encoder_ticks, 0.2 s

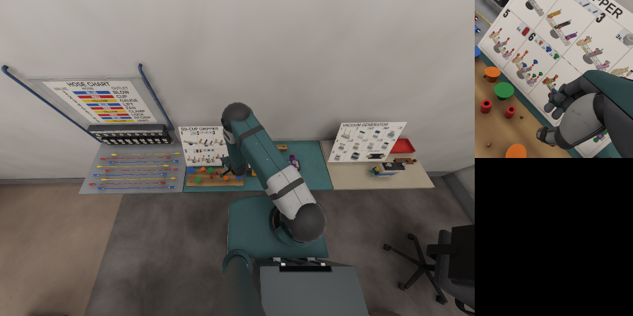R joints -31 72 117 -47 19, 425 251 101, -5 19 -98, 96 28 0, 23, tips 15 28 125, 24 66 126, 6 66 125. Torso joints 964. Head 0 62. Camera 4 173 1037, 47 0 -88, 0 -100 0
1693,2865,3377,1510,2262,23,15,28,125,24,66,126,6,66,125,964,2048,2754

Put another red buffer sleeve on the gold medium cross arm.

1649,2901,3301,1545,2293,23,15,28,125,24,66,126,6,66,125,964,2049,2754
